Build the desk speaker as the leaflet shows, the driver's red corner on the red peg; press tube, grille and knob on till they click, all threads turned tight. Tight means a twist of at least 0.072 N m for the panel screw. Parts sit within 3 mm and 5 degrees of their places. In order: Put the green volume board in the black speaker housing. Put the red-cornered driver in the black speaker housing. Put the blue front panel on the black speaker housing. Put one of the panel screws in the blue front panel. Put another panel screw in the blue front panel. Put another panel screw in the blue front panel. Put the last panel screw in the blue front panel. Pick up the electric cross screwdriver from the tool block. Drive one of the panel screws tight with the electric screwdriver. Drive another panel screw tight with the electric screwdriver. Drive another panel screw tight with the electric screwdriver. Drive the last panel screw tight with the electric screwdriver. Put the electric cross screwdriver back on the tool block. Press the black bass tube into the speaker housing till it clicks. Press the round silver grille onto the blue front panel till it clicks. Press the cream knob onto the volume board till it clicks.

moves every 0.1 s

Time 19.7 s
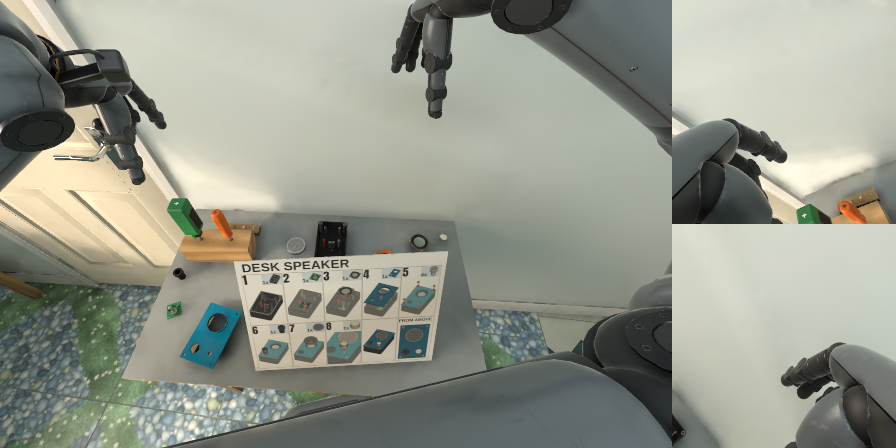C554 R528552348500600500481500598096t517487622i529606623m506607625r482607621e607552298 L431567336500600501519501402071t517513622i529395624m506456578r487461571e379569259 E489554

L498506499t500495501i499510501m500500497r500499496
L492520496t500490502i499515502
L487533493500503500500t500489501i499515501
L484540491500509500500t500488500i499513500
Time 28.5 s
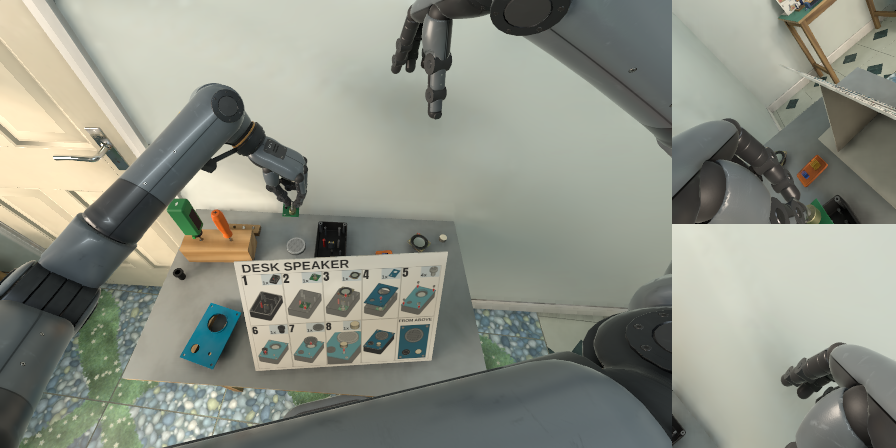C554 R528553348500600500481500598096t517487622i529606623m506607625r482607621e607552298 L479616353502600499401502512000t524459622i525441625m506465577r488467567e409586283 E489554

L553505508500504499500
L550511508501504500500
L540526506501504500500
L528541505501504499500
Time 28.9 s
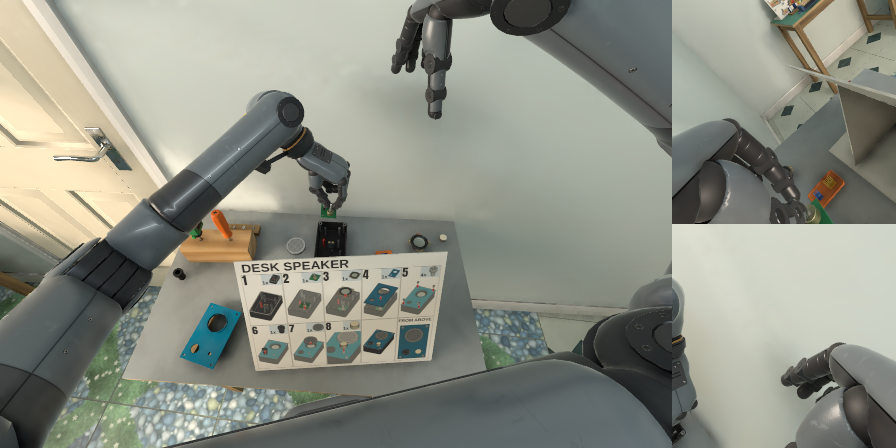C554 R528553348500600500481500598096t517487622i529606623m506607625r482607621e606552298 L498624356502600499402502519000t524459622i525441625m506465577r488467567e423586291 E489554

L514551502500505499500
L503555500500504499500
L498557500501503499500
L499555500501502499500
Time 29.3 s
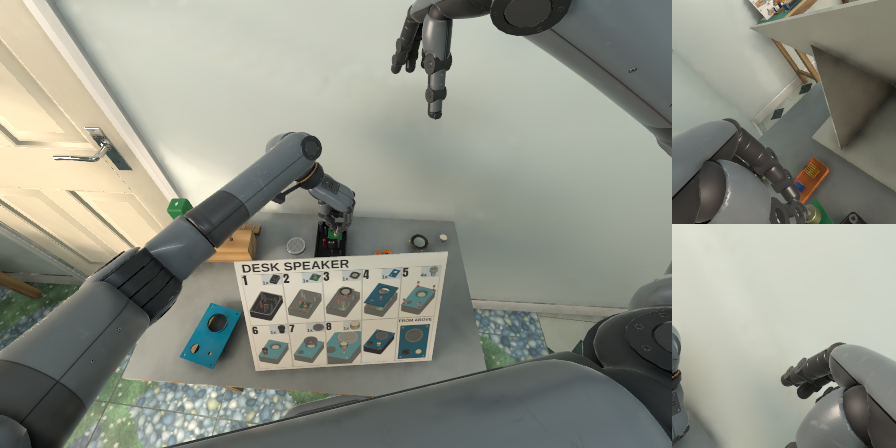C554 R528553348500600500481500598096t517487622i529606623m506607625r482607621e607552298 L501647356503600499403504524000t524459622i525441625m506465577r488467567e432590290 E489554

L500549499501501500500
L500542499
L499533500
L500525500
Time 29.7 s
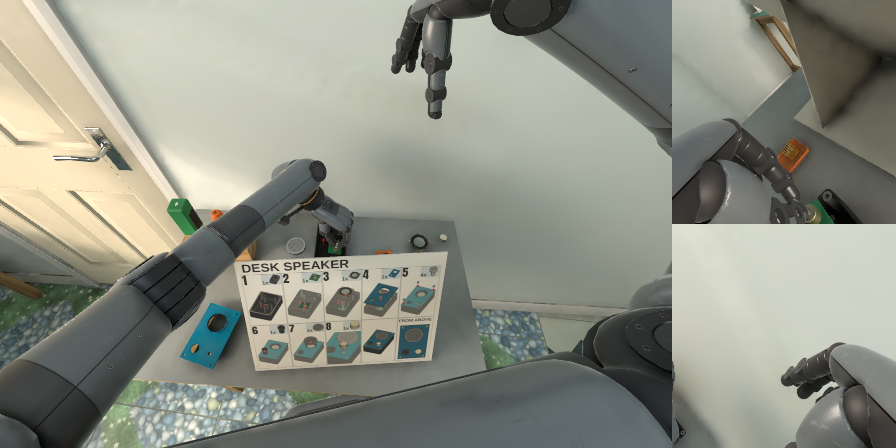C554 R528553348500600500481500598096t517487622i529606623m506607625r482607621e607552298 L501664356503600499403503525000t524459622i525441625m506465577r488467567e440592289 E489554

L500513500
hold
hold
hold
L498506500499498494500
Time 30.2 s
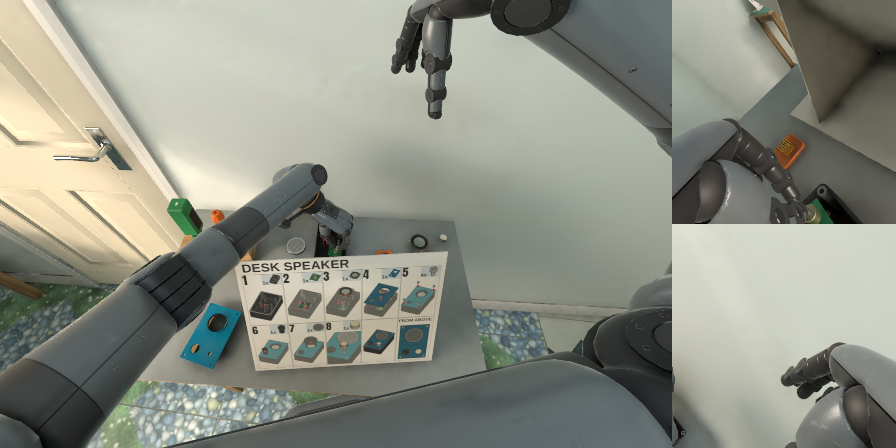C554 R528553348500600500481500598096t517487622i529606623m506607625r482607621e607552298 L501666356503600499403503525000t524459622i525441625m506465577r488467567e442592289 E489554

L497512500498496489500
L497513500498497492500
L499509500
L500506500
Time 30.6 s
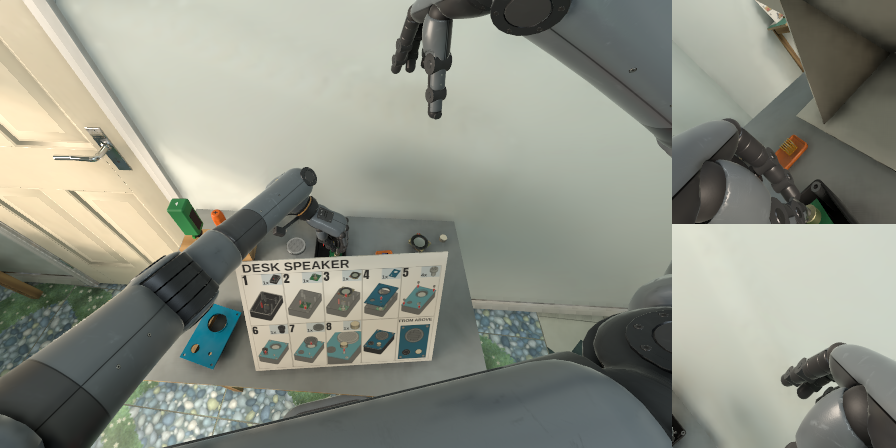C554 R528553348500600500481500598096t517487622i529606623m506607625r482607621e607552298 L500671356514599497403514521000t524459622i525441625m506465577r488467567e445592289 E489554

L500504500
L500503500
L500502500
L500502500
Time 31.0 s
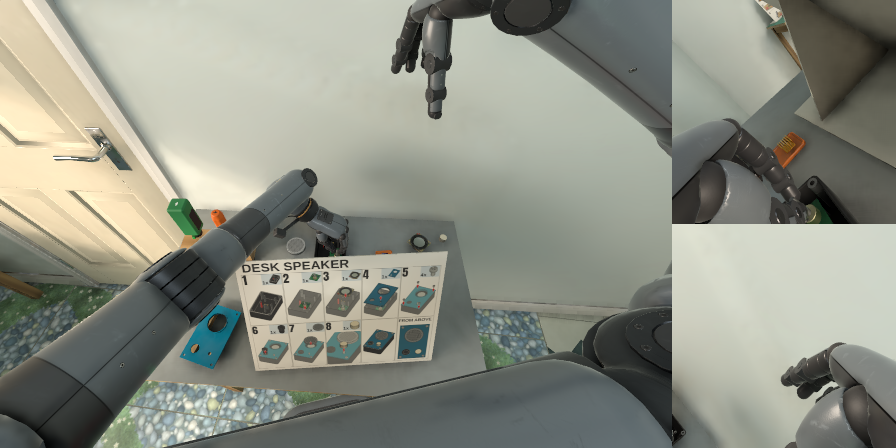C554 R528553348500600500481500598096t517487622i529606623m506607625r482607621e607552298 L500673356514599497403514521000t524459622i525441625m506465577r488467567e447591290 E489554

L499502500
hold
L500500500
hold
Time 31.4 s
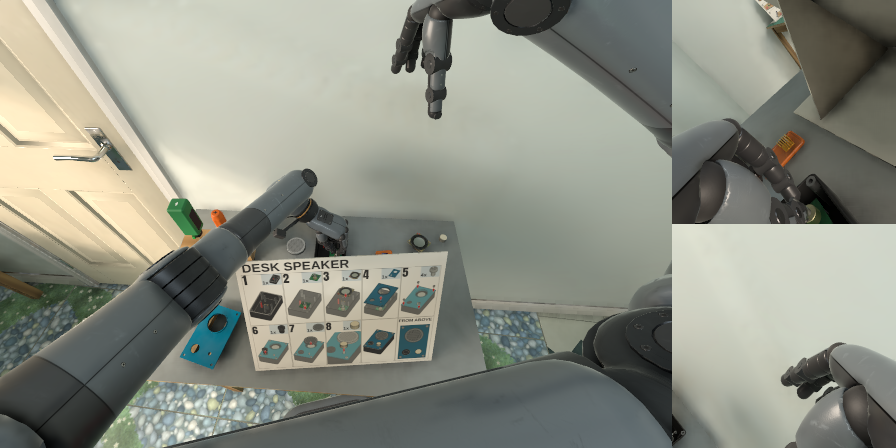C554 R528553348500600500481500598096t517487622i529606623m506607625r482607621e607552298 L500673356514599497403514521000t524459622i525441625m506465577r488467567e448591290 E489554

hold
Lt502506501i500498500
Lt503505501
Lt503506501
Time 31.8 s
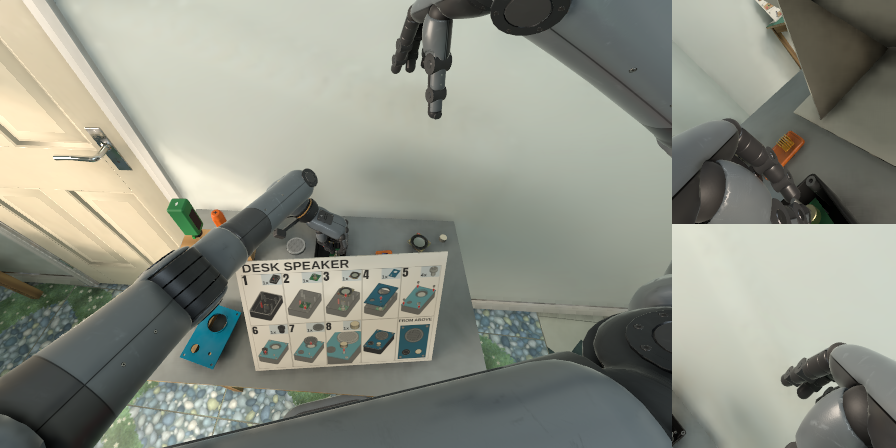C554 R528553348500600500481500598096t517487622i529606623m506607625r482607621e607552298 L500673356514599497403514521000t526463623i525440625m506465577r488467567e448591290 E489554

Lt500505501
Lt498505501
Lt498505501i500501500
Lt498503500
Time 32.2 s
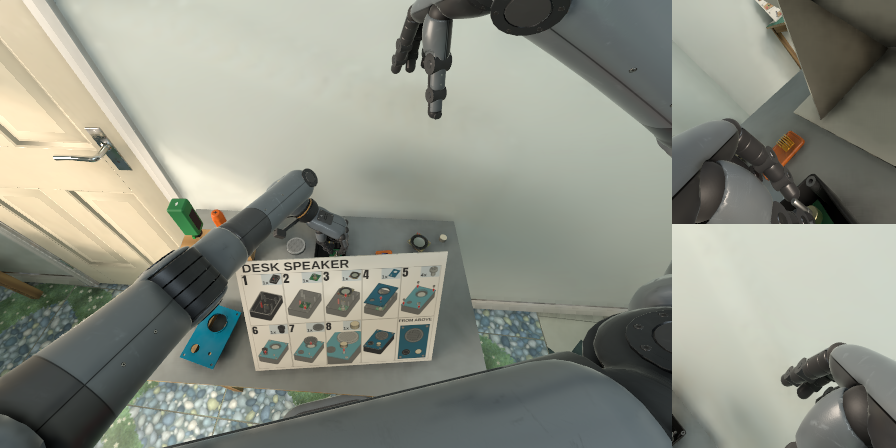C554 R528553348500600500481500598096t517487622i529606623m506607625r482607621e607552298 L500673356514599497403514521000t525468624i525439625m506465577r488467567e448591290 E489554

hold
hold
hold
L500499500
L500496500
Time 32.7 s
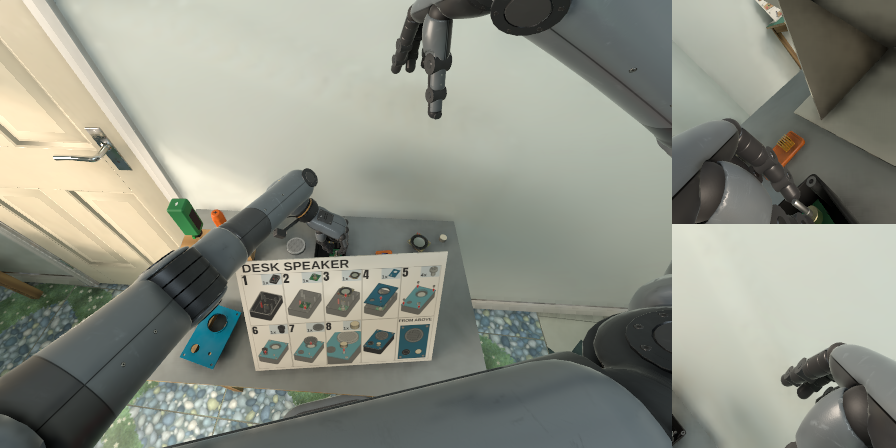C554 R528553348500600500481500598096t517487622i529606623m506607625r482607621e607552298 L500673356513599497403514521001t524470624i525440625m506465577r488467567e448591290 E489554

L500491500
L499486499
L495479498500500499500t500499500e472507494
L488473497
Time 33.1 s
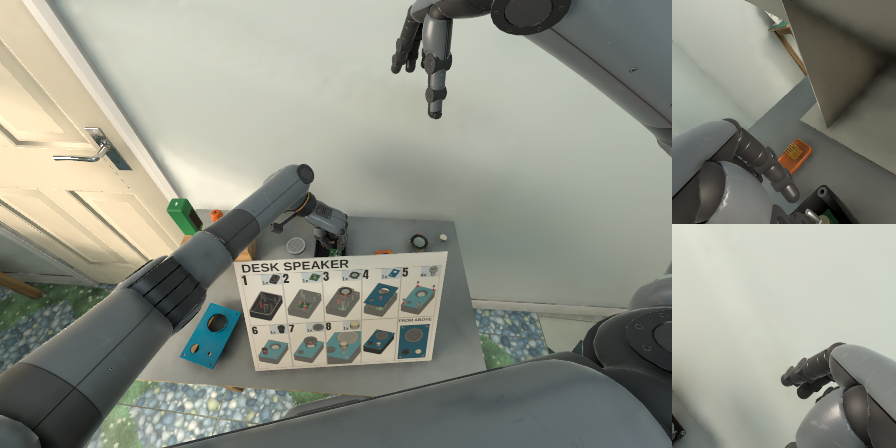C554 R528553348500600500481500598096t517487622i529606624m506607625r482607621e607552298 L498666356514599498403514521001t524469624i525440625m506465577r488467567e440593288 E489554

L473474492500498500500t500498500
L459479489500495501500
L450486486500492501500
L449490486500491501500
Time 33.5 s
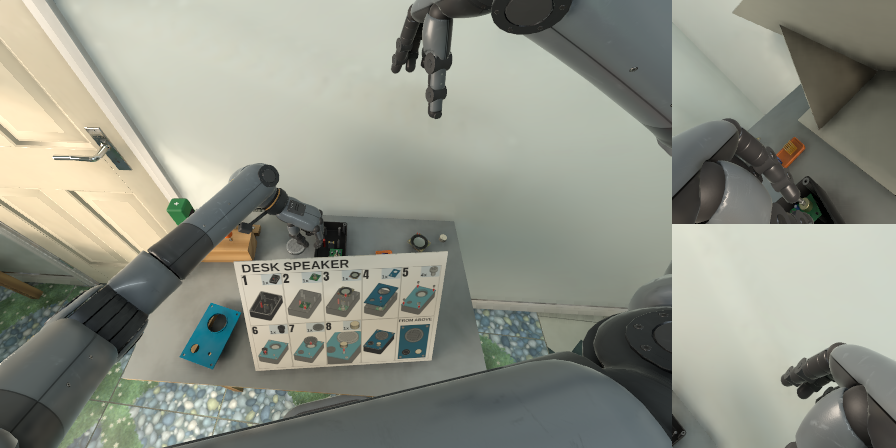C554 R528553348500600500481500598096t517487622i529606623m506607625r482607621e607552298 L481657351512599500402512513000t524468624i525440625m506465577r488467567e420598280 E489554

L450491486499490502500
L450491487499490502500
L450492486499490502500
L449492485499490502500
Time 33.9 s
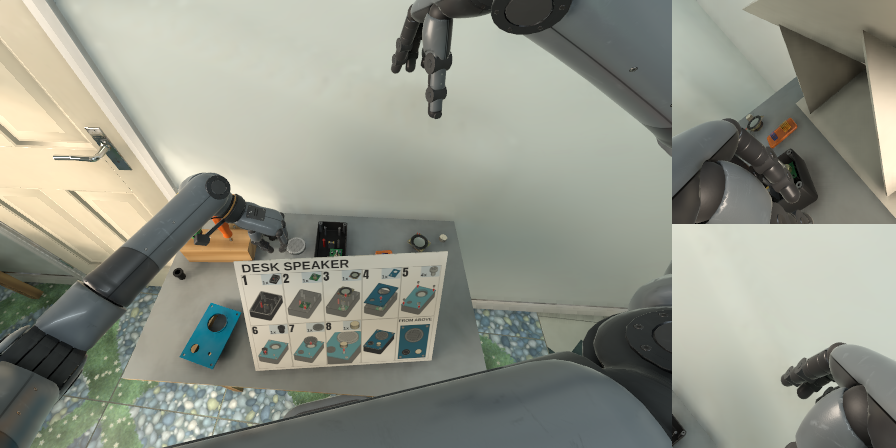C554 R528553348500600500481500598096t517487622i529606623m506607625r482607621e607552298 L459653345509600501400509498000t524468624i525440625m506465577r488467567e403599267 E489554

L450491483499489502500
L453491480499490502500
L456491475499490502500
L457491470499490502500
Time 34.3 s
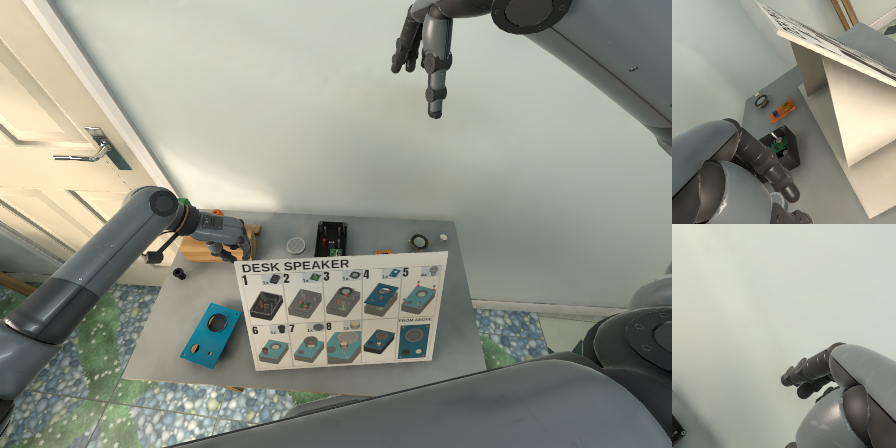C554 R528553348500600500481500598096t517487622i529606623m506607625r482607621e607552298 L439649336506600502402506482000t524468624i525440625m506465577r488467567e391596252 E489554

L460491467499490502500e474484456
L462491465499490502500
L463491463499490502500
L463492463499490502500
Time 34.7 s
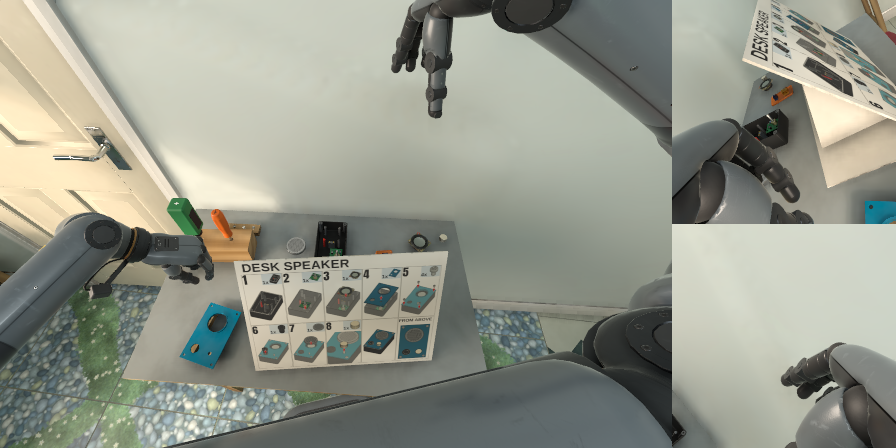C554 R528552348500600500481500598096t517487622i529606623m506607625r482607621e607552298 L422645321503600502406503467000t524468624i525440625m506465577r488467567e381588232 E489554

L464492463498490502500
L465492465498491502500
L468492468499494501500
L472493472
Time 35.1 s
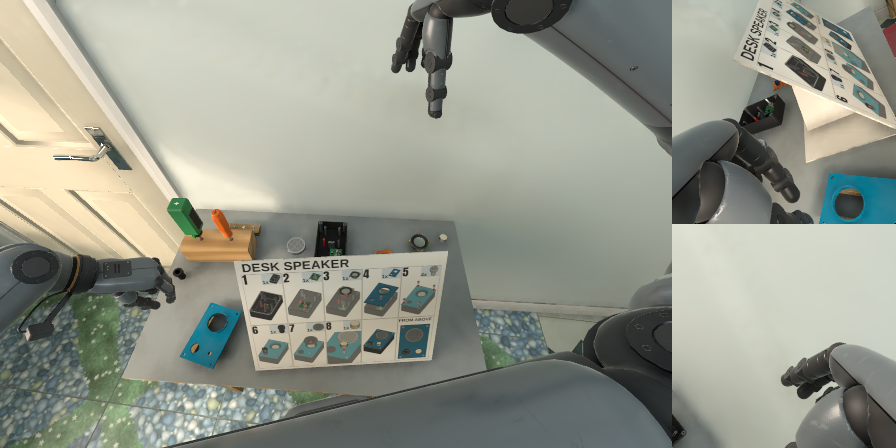C554 R528552348500600500481500598096t517487622i529606624m506607625r482607621e607552299 L408642307501600501410501457000t524468624i525440625m506465577r488467567e377578214 E489554

L477495478
L483497484
L491499492
hold
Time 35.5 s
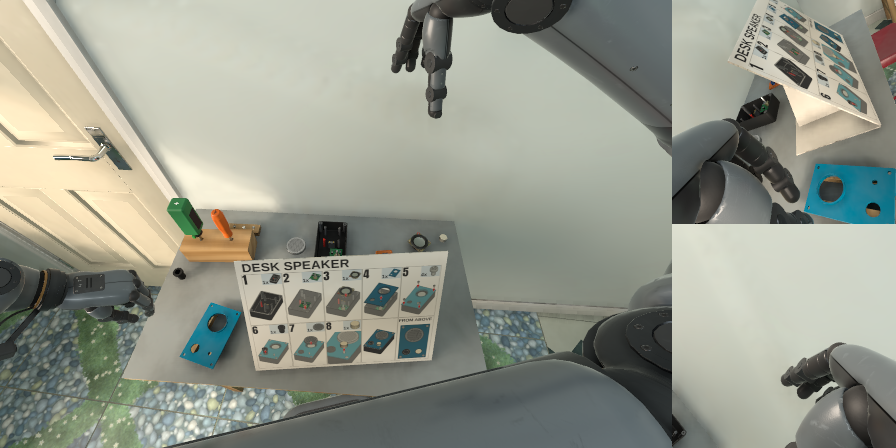C554 R528552348500600500481500598096t517487622i529606623m506607625r482607621e607552299 L402641301501600501410501457000t524468624i525440625m506465577r488467567e377573207 E489554

L500500500
hold
hold
R499501500
R498502501499501500500
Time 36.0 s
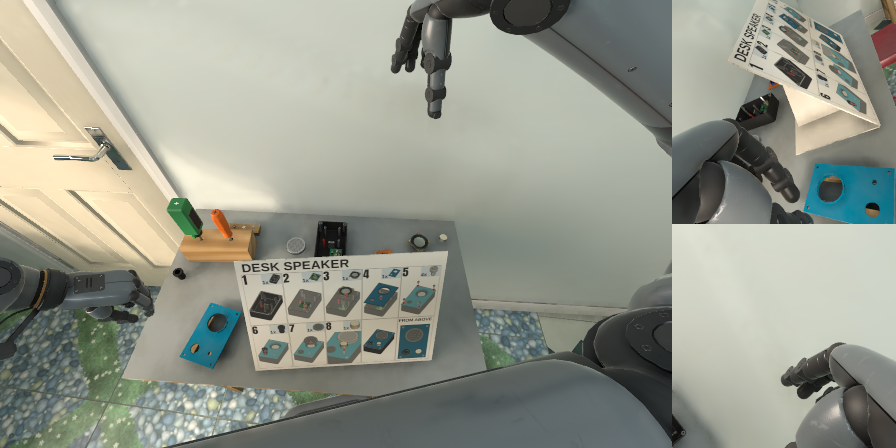C554 R528553348500600500481500598096t517487622i529606623m506607625r482607621e607552299 L402641301501600500410501457000t524468624i525440625m506465577r488467567e377573207 E489554

R496505502498502500500e499498502
R493509503497503500500e498495503
R491512503497503500500e498494503
R490514504496505500500e496491505
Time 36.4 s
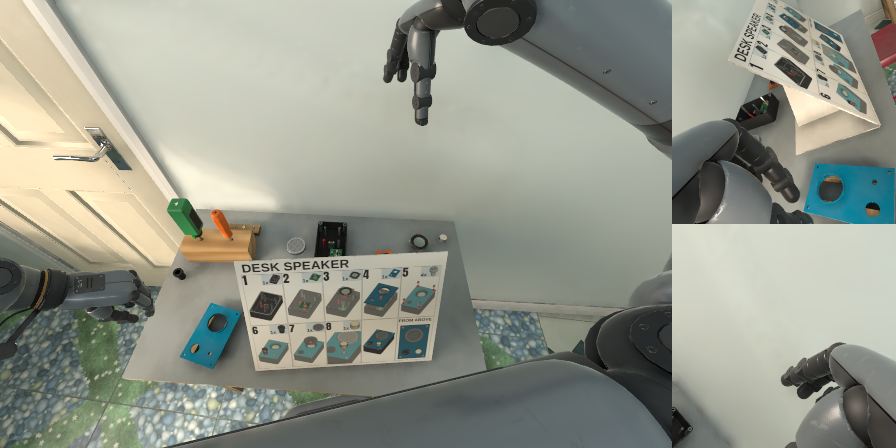C554 R525557349500600495486505599096t517487622i529606623m506607625r482607621e606551300 L402641301501600500410501457000t524468624i525440625m506465577r488467567e377573207 E489554

R489517505496506500500e495491506
R489520506495507500500e495489506 Le500500500
R490523506495509499500e495489506
R493526507495510498500e493487506
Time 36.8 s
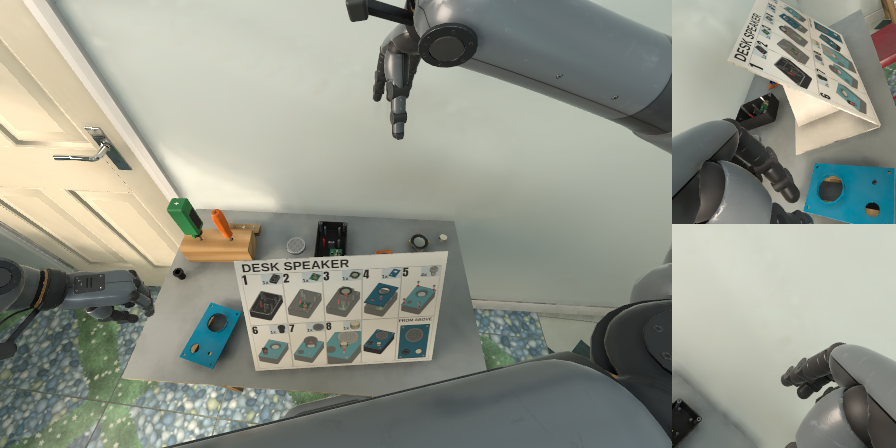C554 R521566351500599487498513599096t517487622i529606623m506607625r482607621e603546303 L402641301501600500410501457000t524468624i525440625m506465577r488467567e377573207 E489554

R495528508496511498500e493484505
R498529508496513498500e495485504
R502530509496515497500e495484504
R507531509497516497500e494483503
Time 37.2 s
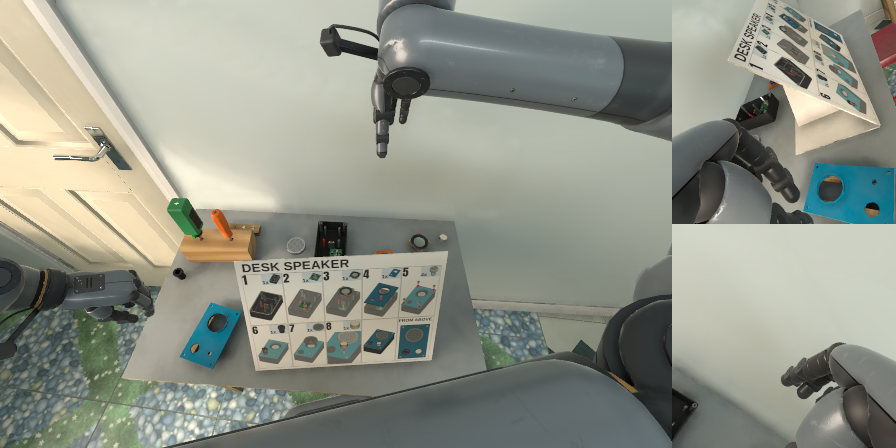C554 R521579355501598481518519596096t517487622i529606623m506607625r482607621e600540305 L402641301501600500410501457000t524468624i525440625m506465577r488467567e377573207 E489554

R512530511498517496500e495483502
R517530511499517496500e495484501
R522528511501517495500e497483499
R526526510502518495500e497482498
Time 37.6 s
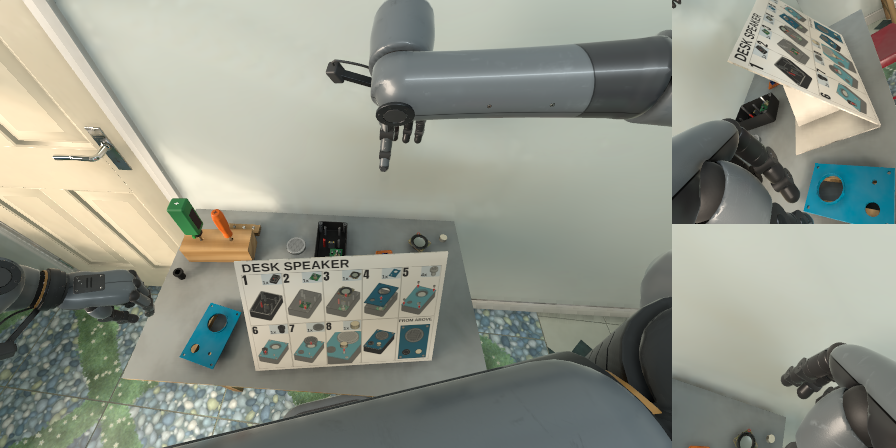C554 R529592359503598479544517588096t517487622i529606623m506607625r482607621e598532305 L402641301501600500410501457000t524468624i525440625m506465577r488467567e377573207 E489554

R529524510502519495500e497483498
R532521510503518495500e497486498
R534518509503517495500e498486497
R534515508504516495500e499486496
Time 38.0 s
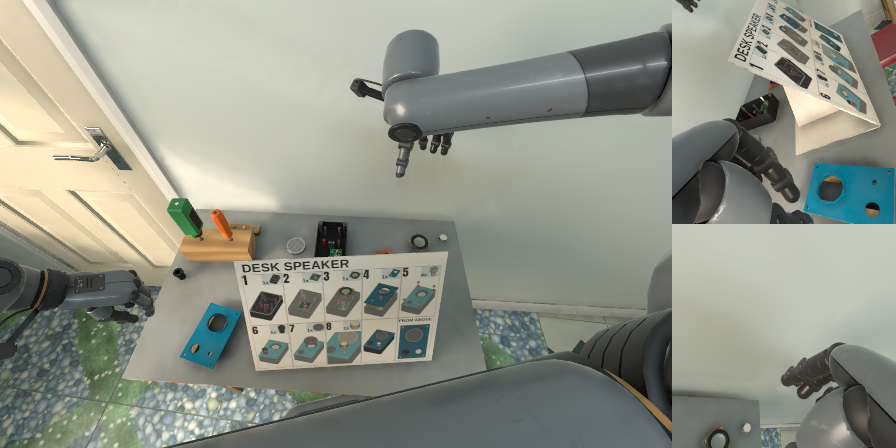C554 R542601363504598482567511574096t517487622i529606623m506607625r482607621e597526304 L402641301501600500410501457000t524468624i525440625m506465577r488467567e377573207 E489554

R534513507504515495500e499487496
R533510506504514496500e499489496
R530507505504512496500e500491496
R526505503504511497500e500492496
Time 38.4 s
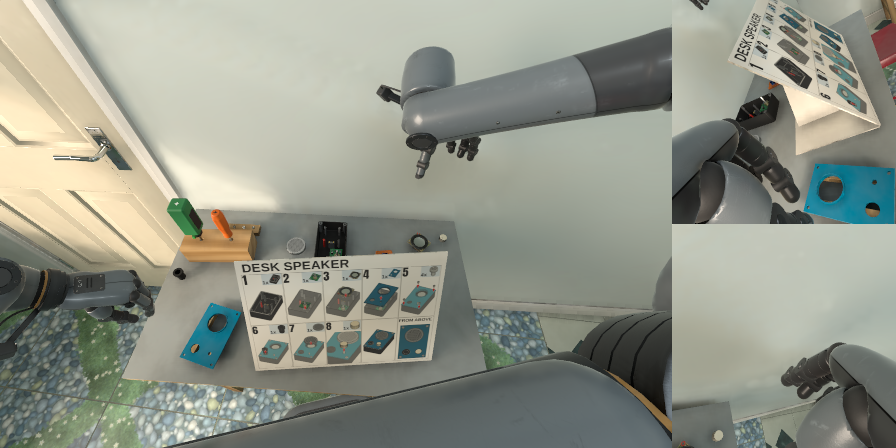C554 R556605366507599487580502560096t517487622i529606623m506607625r482607621e597521303 L402641301501600500410501457000t524468624i525440625m506465577r488467567e377573207 E489554

R522504502503509497500e500493497
R516503502503506498500e499495498
R511502501502504498500e499497499
hold
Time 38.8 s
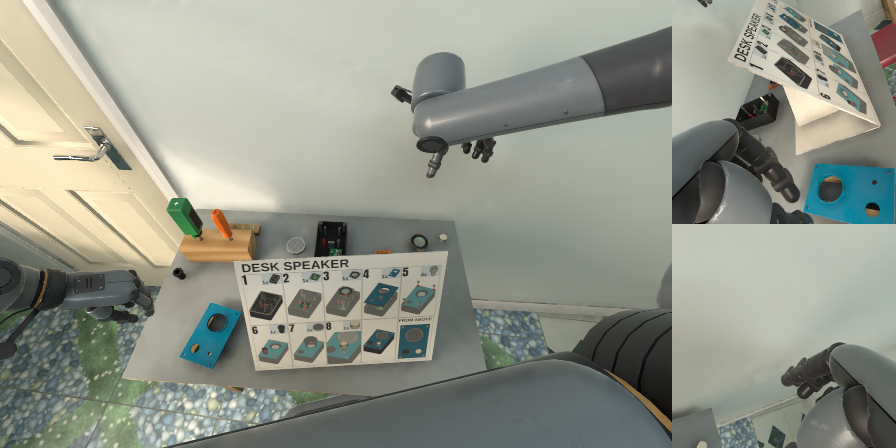C554 R563605367509599489585498552096t517487622i529606623m506607625r482607621e597519302 L402641301501600500410501457000t524468624i525440625m506465577r488467567e377573207 E489554

R502500500
R500500500
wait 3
Rm500487500r500495501
Rm500461491r502473499
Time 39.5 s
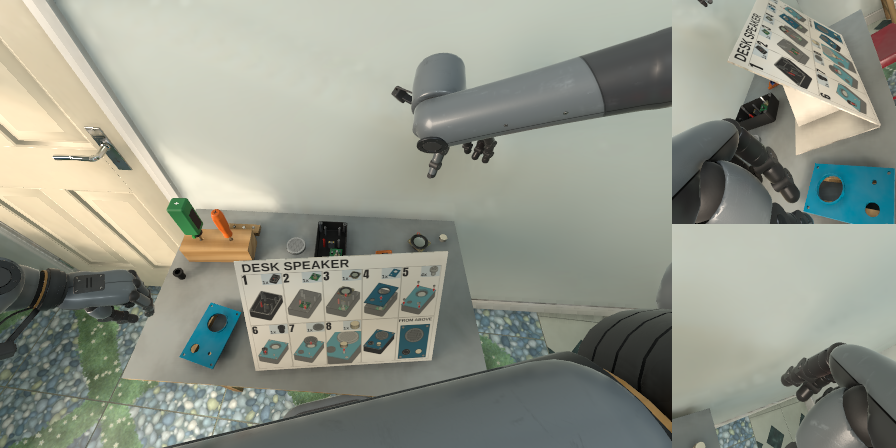C554 R563606367509599489585498552096t517487622i529606623m506598625r482603622e597519302 L402641301501600500410501457000t524468624i525440625m506465577r488467567e377573207 E489554

Ri500499500m500444469r505441478
Rm500455455r504443453
Rm500479463r502468450
Rm500495481
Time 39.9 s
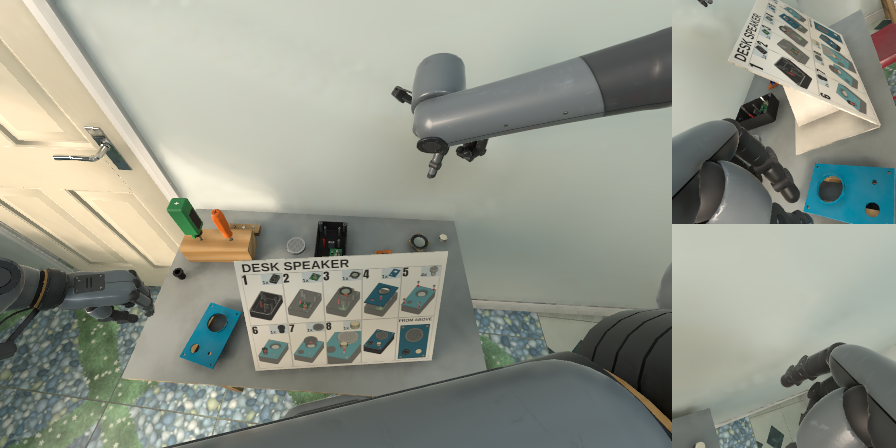C554 R563606367509599489585498552071t517487622i529605624m506544578r487540573e597519302 L402641301501600500410501457000t524468624i525440625m506465577r488467567e377573207 E489554

Rr500498492
Rr500500497
R500506500t500504501i499491501
R500520499t500510502i499485502
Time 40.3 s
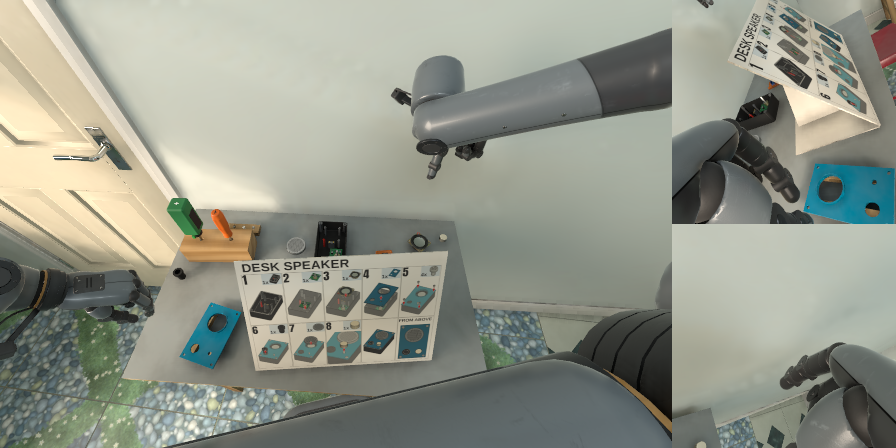C554 R563608367509599489585498552065t517490623i528599625m506544575r487540567e597519302 L402641301501600500410501457000t524468624i525440625m506465577r488467567e377573208 E489554

R501535499t500510501i499485501
R501547499t500512500i500494500e489516516
R500553499t500511500i500496500e488519517
R500555499t500507501i500493500m500500499r500500499e491527516
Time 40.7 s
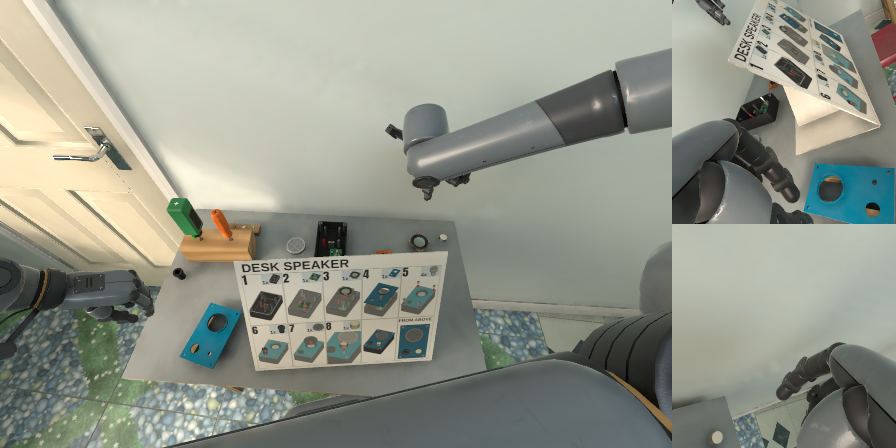C554 R563628366509599489585498552045t517504624i527588625m506544575r487540567e593526308 L402641301501600500410501457000t524468624i525440625m506465577r488467567e377573207 E489554

R501555498t500502500i500499500r500500499e492534515
R501555498t500509500i500494500
R500554498501500501500t501521498i499483498m500500497r500500498
R500554498t500498500i500501500m500500501r500500501
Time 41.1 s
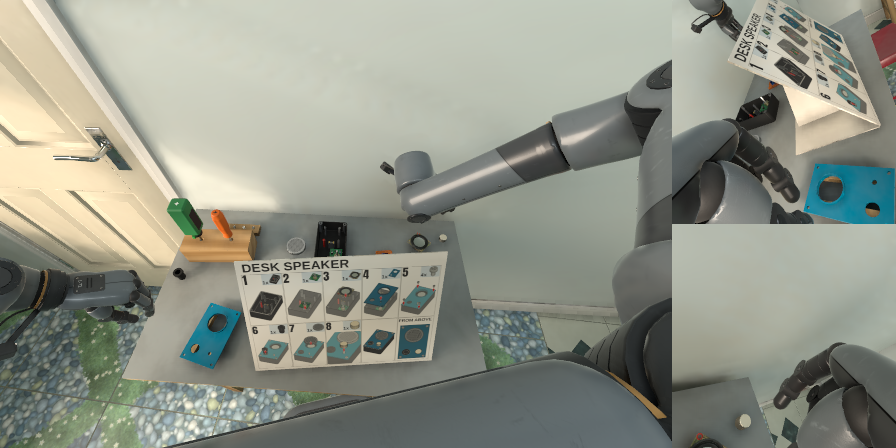C554 R563652365509599489585498552024t518518623i526575624m506544573r487540565e588540314 L402641301501600501410501457000t524468624i525440625m506465577r488467567e377573207 E489554

R500552499t500492500m500500501r500500501e490538507 Le500500499
R501547499t499489500e491537504
R501539498e492530502
R500529499
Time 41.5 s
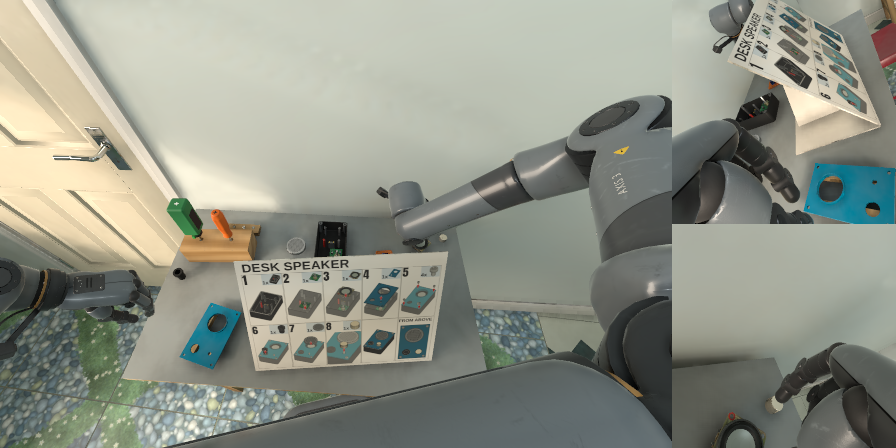C554 R563671365509599489585498552041t517507624i527585625m506544575r487540566e584555317 L402641301501600500410501457000t524468624i525440625m506465577r488467567e377573207 E489554

R500521499
R500510500
hold
hold
R502504500
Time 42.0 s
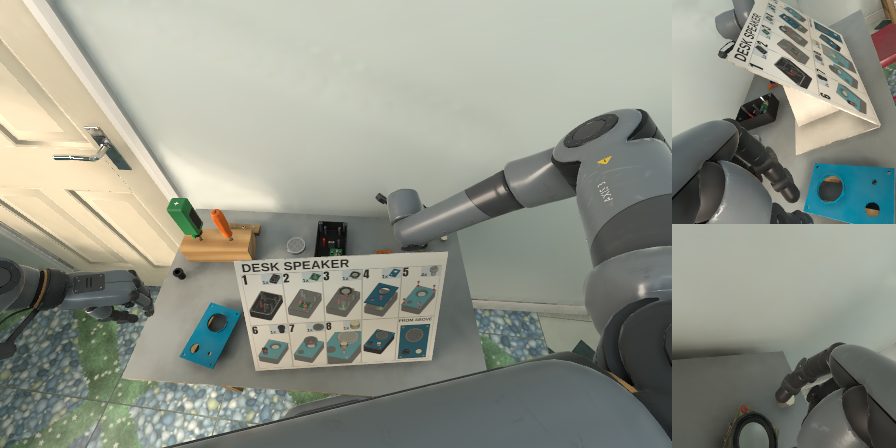C554 R563674365509599489585498552041t517507623i527585625m506544575r487540566e582559317 L402641301501600500410501457000t524468624i525440625m506465577r488467567e377573207 E489554

R503510500
R502513500
R501513501
R500512500
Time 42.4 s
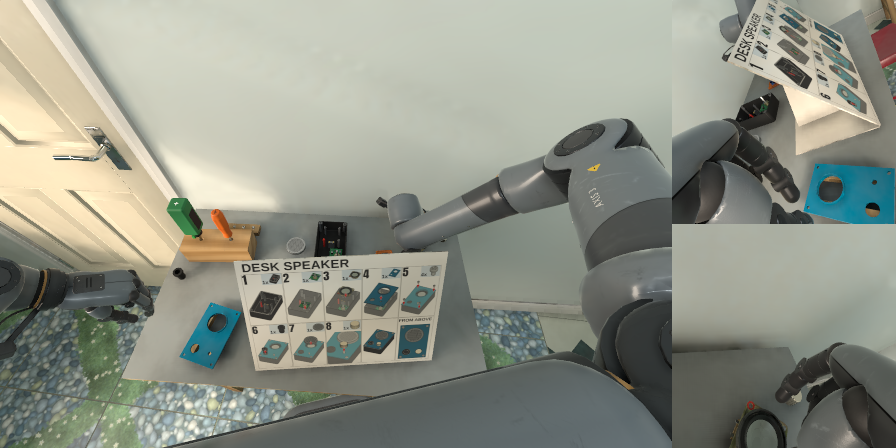C554 R564679365509599489585498552041t517507623i527585625m506544575r487540566e581563317 L402641301501600500410501457000t524468624i525440625m506465577r488467567e377573207 E489554

R500510500
R500505500
hold
hold
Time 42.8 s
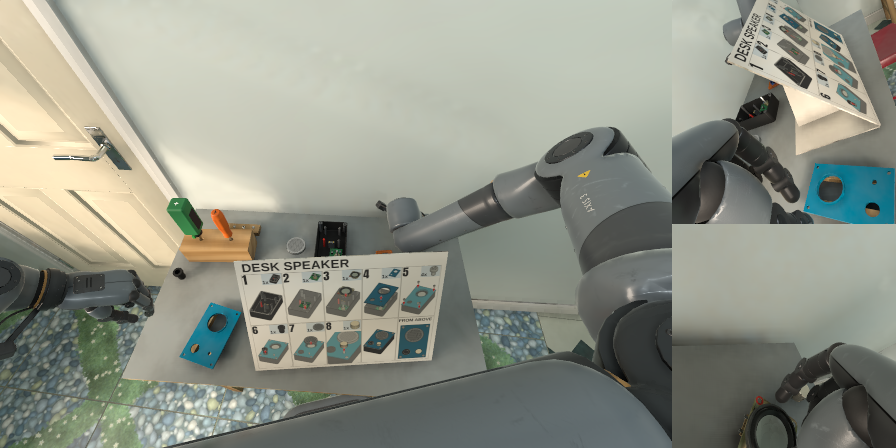C554 R564682365509599489585498552041t517507623i527585625m506544575r487540566e580565317 L402641301501600500410501457000t524468624i525440625m506465577r488467567e377573207 E489554

R500500500t500503500i500498500
Rt500506500i499496500
Ri499496500
Ri499495500
Rt500498500i499495500
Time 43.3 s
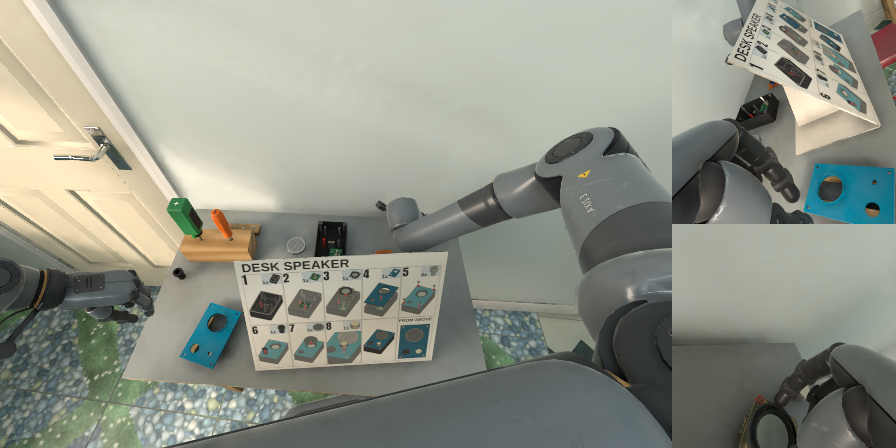C554 R564682365509599489585498552033t517512623i527580625m506544575r487540566e580565317 L402641301501600500410501457000t524468624i525440625m506465577r488467567e377573207 E489554

Rt500497500i499495500
Ri500498500
Rt501504500i500497499
Rt501508500i500495499m500500497r500500497
hold
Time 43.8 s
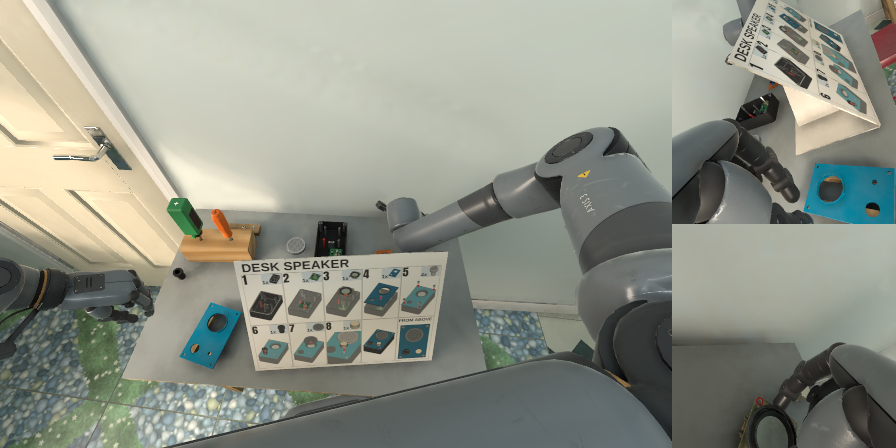C554 R564682365509599489585498552032t517512624i526576625m506544573r487540565e580565317 L402641301501600500410501457000t524468624i525440625m506465577r488467567e377573207 E489554

Rt500507500i499494500m500500497r500500497
Ri500493499m500500497r500500497
Rm500500497r500500497
R500497500m500500497r500500497
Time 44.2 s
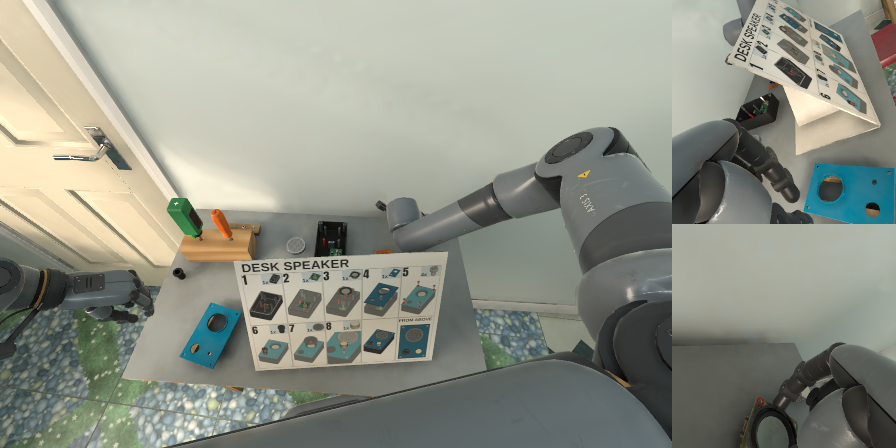C554 R564682365509599489585498552032t516512624i526576625m506544569r487540561e580565317 L402641301501600500410501457000t524468624i525440625m506465577r488467567e377573207 E489554

R500484500e505486501
R500468500t501507499m500500497r500501498e511474500
R500456500500495500500e518467497
R500452499500490500500e522465493
